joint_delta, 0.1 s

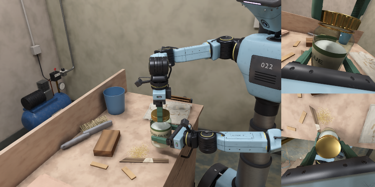R joints 85 38 -72 83 -96 103 92, 523 -232 204, 1 1 -100, -74 -67 -1, 75. L joints 56 -2 -76 56 -41 19 -88, 523 -235 108, 24 -96 -14, -97 -24 0, 88. Torso joints 314. Camera 1106 326 712, -58 -67 -45, -73 68 -6

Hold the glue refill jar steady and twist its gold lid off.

R506502493504503500250490 L504501495501500497506490
